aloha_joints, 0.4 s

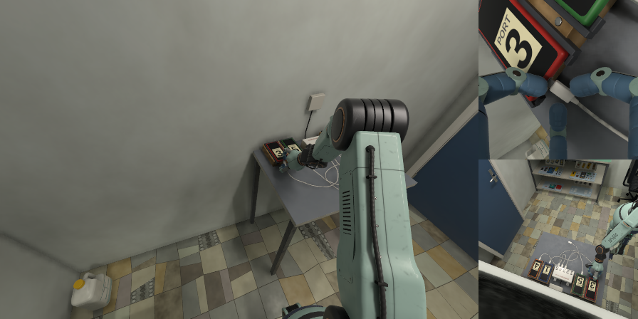R joints 29 45 97 102 25 54, 603 -247 44, 66 6 -75, -75 -4 -66, 24, tips 0 -20 132, 18 10 132, -18 10 132. Torso joints 279. Base. Camera 50 184 713, 68 -23 -70, -32 -95 0
[0.510, 0.788, 1.689, 1.785, 0.442, 0.935, 0.17, 0.000, -0.020, 0.132, 0.018, 0.010, 0.132, -0.018, 0.010, 0.132, 0.279, 0.000, 0.000, 0.000]

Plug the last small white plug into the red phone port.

[0.521, 0.764, 1.811, 2.140, 0.523, 0.608, 0.17, 0.000, -0.020, 0.132, 0.017, 0.010, 0.132, -0.017, 0.010, 0.132, 0.279, 0.000, 0.000, 0.000]
